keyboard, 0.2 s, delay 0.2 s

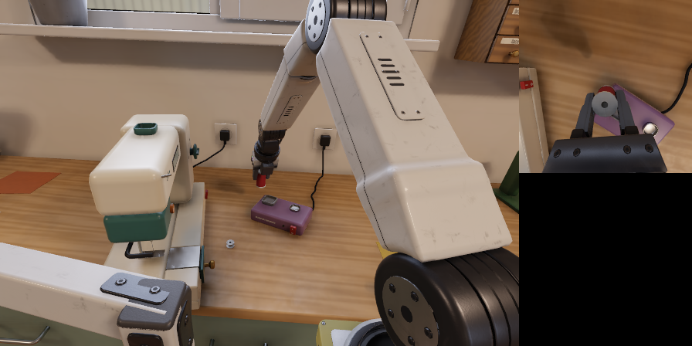R 18 375 716, -10 90 42, 97 0 23, 28. Camera 1348, 2 46 89, 100 -3 0

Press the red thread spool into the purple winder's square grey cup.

> d5 f2 s6 x27
